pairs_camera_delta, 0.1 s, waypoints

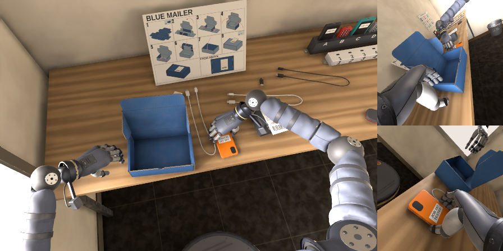R 142 46 1049, 1 45 89, -93 33 -16, 64, tips 17 9 125, 21 89 125, 4 87 126, -13 85 122, -28 79 109. L -253 138 880, 20 29 94, -74 67 -4, 47, tips 15 -16 125, 21 -78 126, 4 -78 126, -12 -78 121, -28 -80 109. Base. Camera 1777, -1 -45 -89

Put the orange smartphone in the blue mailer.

R: position x=+0 y=-22 z=-66 rotation rx=-0.1 ry=+0.3 rz=+0.0 grip=-15 thumb thumb_x=+0 thumb_y=+30 thumb_z=-5 index index_x=-1 index_y=-21 index_z=-1 middle middle_x=+0 middle_y=-12 middle_z=-2 ring ring_x=+0 ring_y=-5 ring_z=+0 little little_x=+0 little_y=+0 little_z=+0 | L: position x=-2 y=+0 z=+0 rotation rx=+0.0 ry=+0.2 rz=+0.5 grip=+1 thumb thumb_x=+0 thumb_y=+0 thumb_z=+0 index index_x=+0 index_y=-1 index_z=+0 middle middle_x=+0 middle_y=+0 middle_z=+0 ring ring_x=+0 ring_y=+0 ring_z=+0 little little_x=+0 little_y=+1 little_z=+1 | base forward=+0 left=+0 turn_left=+0.0
